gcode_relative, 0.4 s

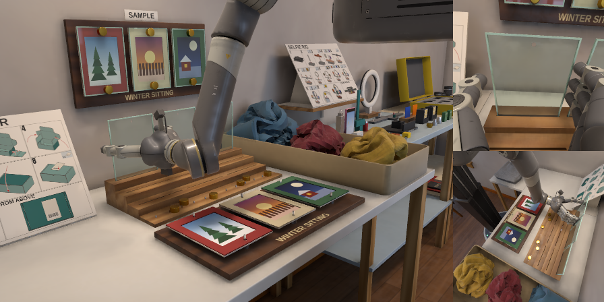R 760 -88 161, 96 -27 -5, -27 -96 0, 142, tips 0 -83 176, 30 82 178, 0 82 178, -30 82 178. Camera 16 666 401, 50 -83 -25, -86 -51 -3

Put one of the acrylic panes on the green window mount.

G91 G1 X6.5 Y-5.1 Z-0.5
